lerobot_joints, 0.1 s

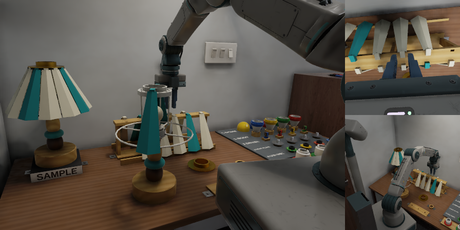R joints -27 55 -16 66 15 61 -3, 678 205 949, 0 -1 -100, 22 -97 1, 22. Torso joints 569. Base. Camera -206 389 1157, 94 -21 -26, -21 -98 2
{"j1.pos": -27.0, "j2.pos": 54.7, "j3.pos": -16.2, "j4.pos": 66.3, "j5.pos": 14.5, "j6.pos": 60.9, "j7.pos": -2.6, "grip.pos": 20, "t1.pos": 569.5, "forward.pos": 0.0, "left.pos": 0.0, "turn_left.pos": 0.0}

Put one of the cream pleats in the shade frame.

{"j1.pos": -26.9, "j2.pos": 55.3, "j3.pos": -16.1, "j4.pos": 65.9, "j5.pos": 14.6, "j6.pos": 60.6, "j7.pos": -2.6, "grip.pos": 20, "t1.pos": 569.4, "forward.pos": 0.0, "left.pos": 0.0, "turn_left.pos": 0.0}
